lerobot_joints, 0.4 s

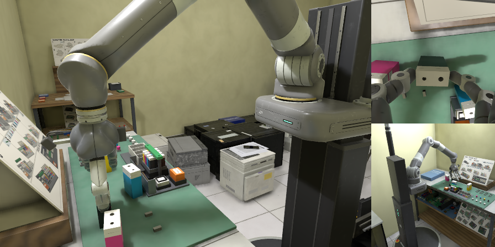R joints -28 48 -29 88 9 60 66, 672 79 85, 0 -3 -100, -2 -100 3, 57, tips 0 -42 176, 30 121 160, 0 39 178, -30 121 160. Torso joints 777. Camera 650 628 394, -31 -91 -28, -94 33 -3
{"j1.pos": -27.8, "j2.pos": 47.7, "j3.pos": -28.9, "j4.pos": 87.6, "j5.pos": 9.1, "j6.pos": 60.2, "j7.pos": 65.8, "grip.pos": 37, "thumb_x.pos": 0.0, "thumb_y.pos": -41.5, "thumb_z.pos": 175.5, "index_x.pos": 30.3, "index_y.pos": 121.5, "index_z.pos": 159.9, "middle_x.pos": 0.0, "middle_y.pos": 38.6, "middle_z.pos": 177.8, "ring_x.pos": -30.3, "ring_y.pos": 121.3, "ring_z.pos": 160.1, "t1.pos": 777.2}

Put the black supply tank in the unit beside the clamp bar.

{"j1.pos": -27.8, "j2.pos": 47.7, "j3.pos": -28.9, "j4.pos": 87.6, "j5.pos": 9.1, "j6.pos": 60.1, "j7.pos": 65.8, "grip.pos": 29, "thumb_x.pos": 0.0, "thumb_y.pos": -34.3, "thumb_z.pos": 174.8, "index_x.pos": 30.3, "index_y.pos": 123.7, "index_z.pos": 157.6, "middle_x.pos": 0.0, "middle_y.pos": 25.9, "middle_z.pos": 175.9, "ring_x.pos": -30.3, "ring_y.pos": 124.0, "ring_z.pos": 157.3, "t1.pos": 777.2}
